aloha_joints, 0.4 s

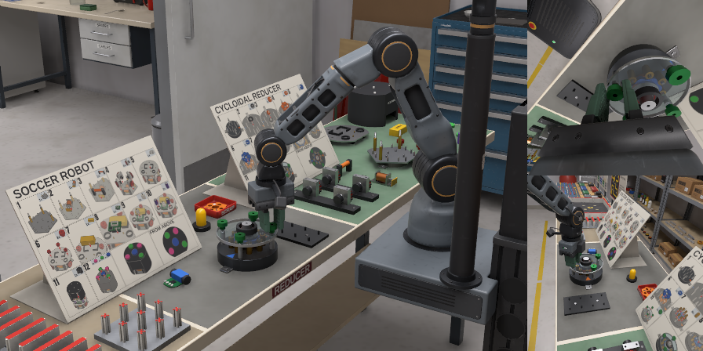R joints -37 17 117 0 46 -108, 373 240 96, 0 0 -100, 57 82 0, 24. Torso joints 490. Base. Camera -544 1677 899, 51 -78 -37, -84 -54 -2
[-0.654, 0.305, 2.034, 0.000, 0.807, -1.881, 0.25, 0.490, 0.000, 0.000, 0.000]

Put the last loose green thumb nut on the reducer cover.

[-0.652, 0.306, 2.037, 0.005, 0.802, -0.913, 0.19, 0.490, 0.000, 0.000, 0.000]
